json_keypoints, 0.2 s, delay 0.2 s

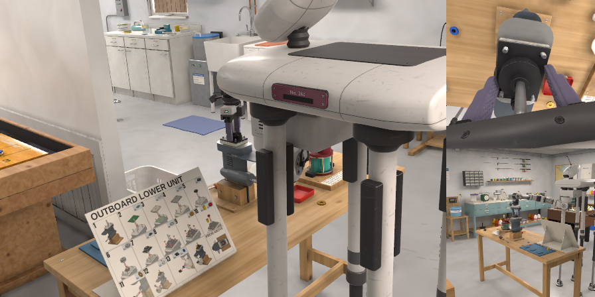R 749 -287 277, 0 0 -100, 43 -90 0, 64. Base. Camera -610 892 858, 73 -60 -33, -65 -75 -7
{"arm": {"points": [748.7, -287.1, 397.2, 731.2, -249.1, 277.1, 767.3, -325.0, 277.3]}, "base": [0.0, 0.0, 0.000]}

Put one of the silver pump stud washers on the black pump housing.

{"arm": {"points": [749.6, -286.9, 400.0, 731.9, -248.9, 280.0, 768.1, -324.8, 280.1]}, "base": [0.0, -0.2, 0.000]}
